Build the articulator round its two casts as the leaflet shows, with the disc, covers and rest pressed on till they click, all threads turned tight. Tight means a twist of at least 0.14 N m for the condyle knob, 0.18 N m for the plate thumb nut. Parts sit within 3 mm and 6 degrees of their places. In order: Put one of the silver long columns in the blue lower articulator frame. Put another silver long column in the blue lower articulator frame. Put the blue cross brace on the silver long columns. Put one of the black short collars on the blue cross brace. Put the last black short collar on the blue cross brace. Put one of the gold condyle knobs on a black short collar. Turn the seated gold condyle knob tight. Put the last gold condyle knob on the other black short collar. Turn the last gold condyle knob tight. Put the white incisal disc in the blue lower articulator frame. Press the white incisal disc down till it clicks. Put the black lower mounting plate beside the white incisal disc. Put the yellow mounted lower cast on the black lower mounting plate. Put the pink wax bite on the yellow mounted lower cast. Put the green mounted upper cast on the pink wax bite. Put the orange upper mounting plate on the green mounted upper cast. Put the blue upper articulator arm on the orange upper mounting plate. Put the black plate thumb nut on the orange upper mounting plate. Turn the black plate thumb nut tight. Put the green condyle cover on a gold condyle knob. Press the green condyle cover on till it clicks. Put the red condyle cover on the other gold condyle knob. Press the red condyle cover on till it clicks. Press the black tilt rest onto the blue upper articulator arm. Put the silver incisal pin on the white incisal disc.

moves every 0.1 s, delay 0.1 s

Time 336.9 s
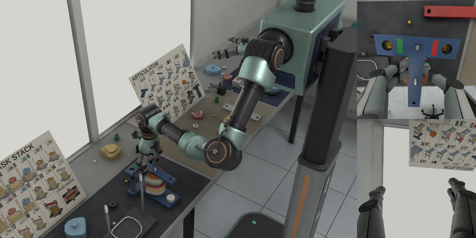C536 R553723689420525554447512416126t500425646i512574647m488574647e668725618 L472772542499600501564500577028t500522646i512477647m488477647e532712488

Lt500503500i500497500m500497500
L501499500t500503500i500496500m500496500
Lt500503500
Li500499500m500497500
hold
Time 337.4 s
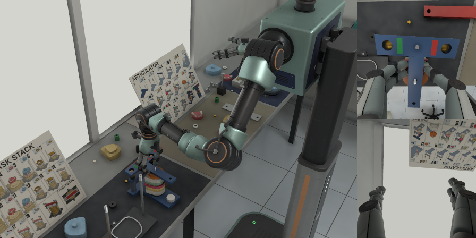C536 R553723689420525554447512416126t500425646i512574647m488574647e668725618 L472772542499600501564500577037t500526646i512473647m488472647e532712488

hold
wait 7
L501486499
L500474499
L498470498t500502500m500502500
L494473495500501500500
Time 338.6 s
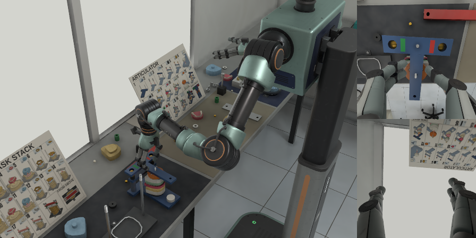C536 R553723689420524554447512416126t500425646i512574647m488574647e668725618 L472764541499600501564500577038t500527646i512473647m488472647e528707485

L487478491500503500500
L481485488500504500500
L473492483499505500500
L466498479499506500500
L462505476499507500500
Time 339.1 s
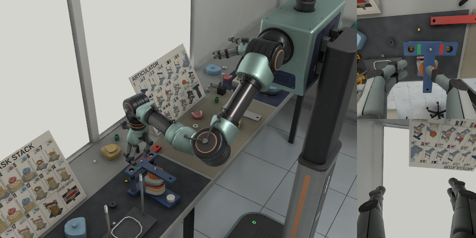C536 R553723689420525554447512416126t500425646i512574647m488574647e668725618 L459758534499600500570500572038t500528646i512473647m488473647e521700483

L459510474500507500500
L461514476499507500500
L466517479499506500500
L474521483499505501500
L480524487499504501500
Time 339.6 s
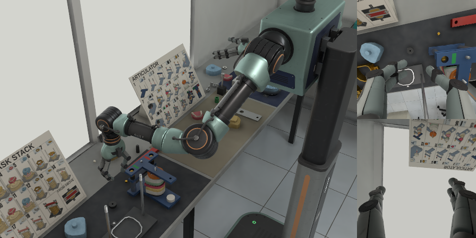C536 R553723689420525554447512416126t500425646i512574647m488574647e668725618 L440766522501600500577500563038t500528646i512473647m488473647e514703495

L488529492499503501500
L494532496
L499539498
L500543500
L501536501
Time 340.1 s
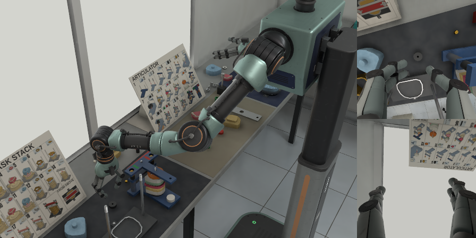C536 R553723689420525554447512416126t500425646i512574647m488574647e668724618 L436786520500600499579500561038t500528646i512473647m488473647e512708507

L501524501
L501512500
L501505500
hold
hold
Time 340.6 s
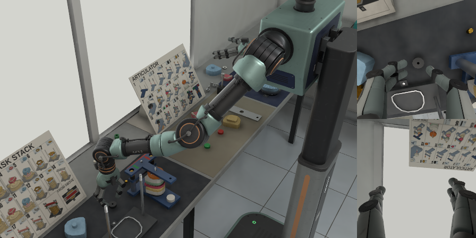C536 R553723689420525554447512416126t500425646i512574647m488574647e668724618 L436793520500600499579501561038t500528646i512473647m488473647e510709511

hold
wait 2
L503507502501500500500
L504515505
L504517505
L502514502
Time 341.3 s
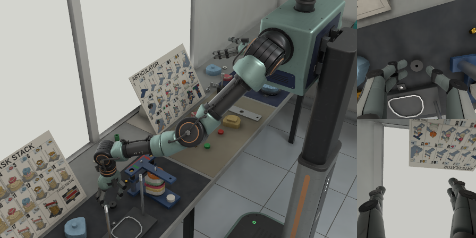C536 R553723689420525554447512416126t500425646i512574647m488574647e668724618 L436799521500600500579500561038t500528646i512473647m488473647e510709515

L501508500
hold
hold
Lt500494500i500505500m500504500
Li500506500m500505500
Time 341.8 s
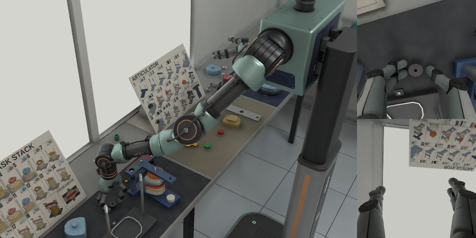C536 R553723689420524554447512416126t500425646i512574647m488574647e668724618 L436801521500600500579500561036t500527646i512474647m488474647e509709517

Lt500493500i500506500m500505500
Lt500493499i500506499m500505500
Lt500494500i500506500m500505500
Li500502500m500505500
Lt500495498i500503499m500503499
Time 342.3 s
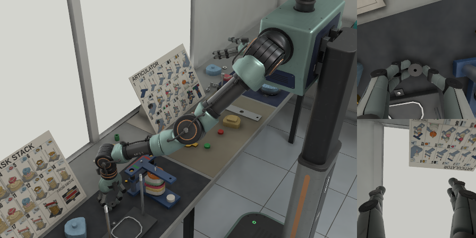C536 R553723689420525554447512416126t500425646i512574647m488574647e668724618 L436801521500600500579500561023t500520647i512480647m488480647e509709517

Lt500487495i500509497m500508497
Lt500480491i500516494m500514495
Lt500479490i500518493m500516494
Lt500479490i500519493m500517494
Lt500482492i500517494m500515495
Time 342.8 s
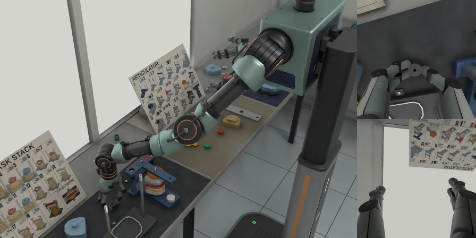C536 R553723689420525554447512416126t500425646i512574647m488574647e668724618 L436801521500600500579500561019t500517645i512480647m488481646e509709517

Lt500486494i500514495m500512496
hold
hold
Lm500511496
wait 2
L501485500
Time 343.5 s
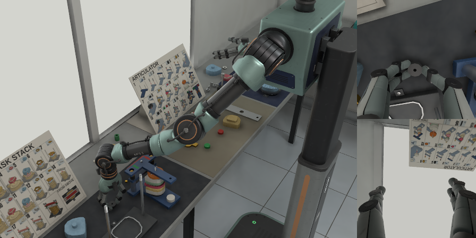C536 R553723689420525554447512416126t500425646i512574647m488574647e668724618 L436801521500600500579500561020t500518645i512480647m488481646e509709517

L501470499
L501457499
L502450500t500483493i500516494m500513495
L502450500t500481492i500517494m500515495
L504456501501502499500t500479491i500519493m500516494
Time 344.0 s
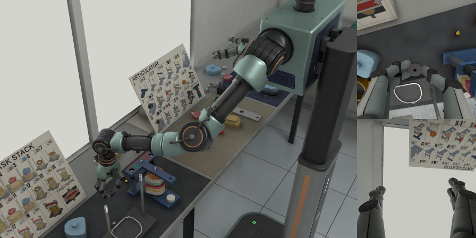C536 R553723689420524554447512416126t500425646i512574647m488574647e668724618 L437780521499600500579501561020t500518645i512480647m488482646e513707503

L508462503501506499500
L514466504500510500500
L522471506500515500500
L528474507500520500500
L535476509500525499500
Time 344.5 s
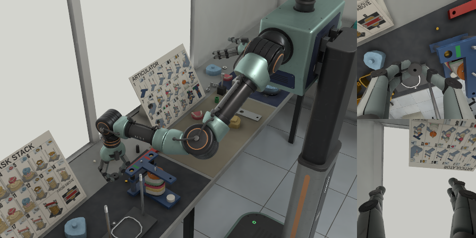C536 R553723689420524554447512416126t500425646i512574647m488574647e668724618 L445763524499600500591501542019t500518645i512480647m488482646e517701488

L539479511501528499500
L542483512501531499500
L541487512500531499500
L538492512501528499500
L533498511501525499500
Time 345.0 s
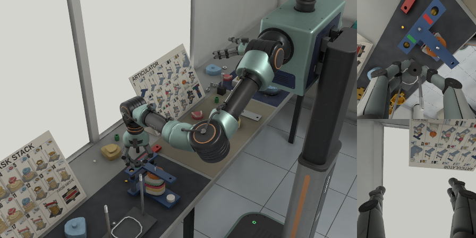C536 R553723689420524554447512416126t500425646i512574647m488574647e668725618 L466755529500600500599500489019t500518645i512480647m488482646e520685473

L527505508501521500500
L521511506501515500500t500482493i500517494m500514495
L514515504500510500500t500486495i500514495m500511496
L507515502500505500500
L503510501
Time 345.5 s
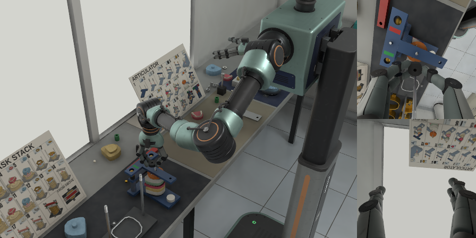C536 R553723689420525554447512416126t500425646i512574647m488574647e668725618 L475761532501600500593500464020t500518645i512481647m488482646e524687471

L502505500t500485494
L501501500500500500500
hold
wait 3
L502499501
L502500503
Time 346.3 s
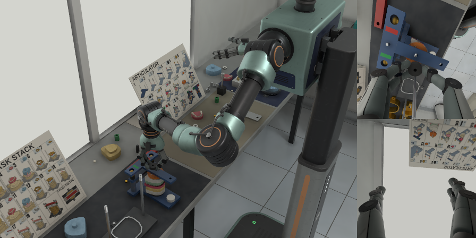C536 R553723689420525554447512416126t500425646i512574647m488574647e668725618 L476763532501600500593500464020t500518645i512481647m488482646e525689472

L503501505
L503501505501500501500
L504501505
L503501504
L503501505501500500500
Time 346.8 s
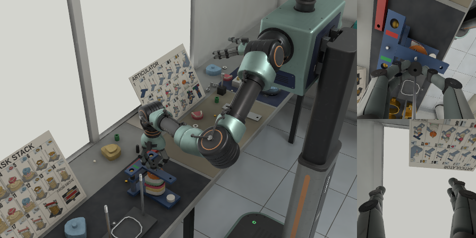C536 R553723689420525554447512416126t500425646i512574647m488574647e668725618 L477764535500600501593501464020t500518645i512481647m488482646e527694474

L503501505
L503501505501500501500
L503502504
L502502503
L502502502
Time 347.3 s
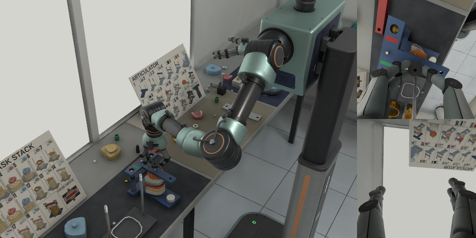C536 R553723689420525554447512416126t500425646i512574647m488574647e668725618 L478765537499600503593502464020t500518645i512481647m488482646e529697475

L501503501
L501504500
L501504500
L501504500
L501503500
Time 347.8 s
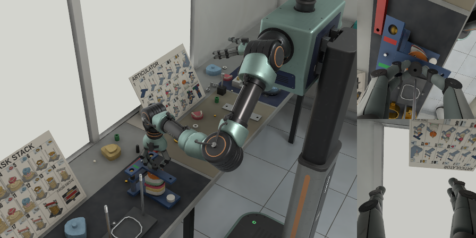C536 R553723689420525554447512416126t500425646i512574647m488574647e668725618 L478768537499600503593502464020t500518645i512481647m488482646e530700477

hold
hold
hold
hold
hold
hold
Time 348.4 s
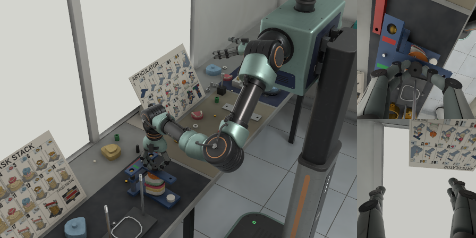C536 R553723689420525554447512416126t500425646i512574647m488574647e668725618 L478768537499600503593501464020t500518645i512481647m488482646e531700477

L502498501
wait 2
Lt500483493i500516494m500512496
L501499500t500479491i500518493m500515495
L501502500499500500500t500472486i500524490m500520492
L501504501497502500500m500521492
L502504501498507500500t500471485i500525489m500521491
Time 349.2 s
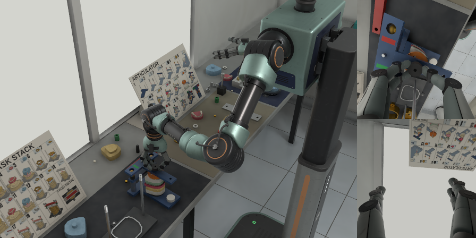C536 R553723689420524554447512416126t500425646i512574647m488574647e668724618 L478769537499600501593501463019t500518645i512481646m488482646e531703479

L501503500499515499500t500468482i500528487m500524489
L501503500499531499500t500465479i500531485m500526487
L501503500500546500500t500464478i500532484m500527487
L501503500500552500500
L501503499500554500500
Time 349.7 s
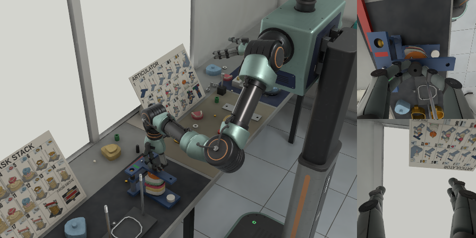C536 R553723689420524554447512416126t500425646i512574647m488574647e668724618 L477769537499600500554500416018t500517645i512481646m488483645e532704479

L501503500500554499500
L501503500499554499500
L500503500499553500500
L500503500500554500500
L501502500500554500500
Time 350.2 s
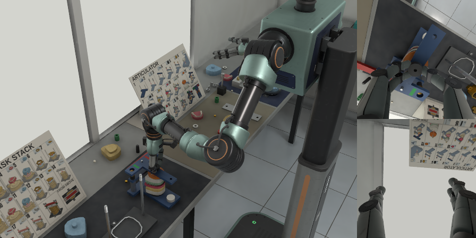C536 R553723689420524554447512416126t500425646i512574647m488574647e668725618 L477769537500600500460500409018t500517645i512481646m488483645e531704480

L501502500500553500500
L501503500499554500500
L501502500499555500500
L501502500500554500500
L501502500500554500500
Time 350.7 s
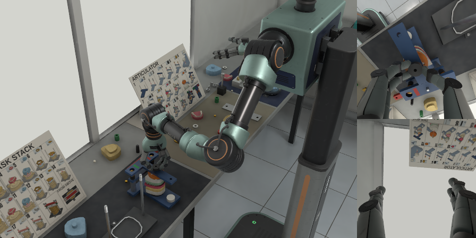C536 R553723689420524554447512416126t500425646i512574647m488574647e668725618 L477769538500600500402500482018t500517645i512481646m488483645e531704480

L501502500500554500500
L501502500499553500500
L501502499499542500500
L501502499500529500500
L501502499500517500500
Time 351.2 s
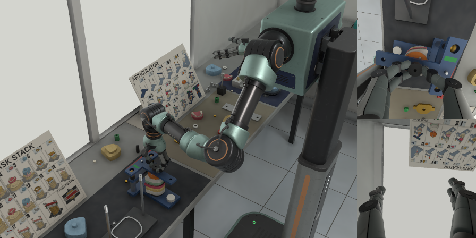C536 R553723689420524554447512416126t500425646i512574647m488574647e668725618 L477769538500600500419500559018t500517645i512481646m488483645e532705481

L501502499500508500500
L501500499
L501498499t500472485i500525490m500520492
Lt500490496i500509497m500507498
L500498500t500501500i500499500m500499500
